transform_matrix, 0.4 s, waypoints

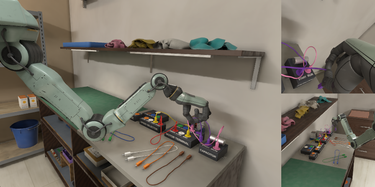R 635 -477 166, 19 -25 -95, 59 -75 32, 0, tips 23 47 128, 28 60 130, 8 54 75, -13 52 67. Base. Camera -25 -810 468, 65 72 -25, 75 -66 3
matrix: 0.788 0.587 0.188 0.635 0.616 -0.745 -0.255 -0.477 -0.010 0.316 -0.949 0.166; gripper: 0.000; thumb: 0.023 0.047 0.128; index: 0.028 0.060 0.130; middle: 0.008 0.054 0.075; ring: -0.013 0.052 0.067
base: 0.000 0.000 0.000

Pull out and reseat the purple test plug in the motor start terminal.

matrix: 0.402 0.882 0.247 0.598 0.916 -0.387 -0.108 -0.506 0.000 0.270 -0.963 0.142; thumb: 0.023 0.057 0.123; index: 0.027 0.052 0.124; middle: 0.008 0.053 0.076
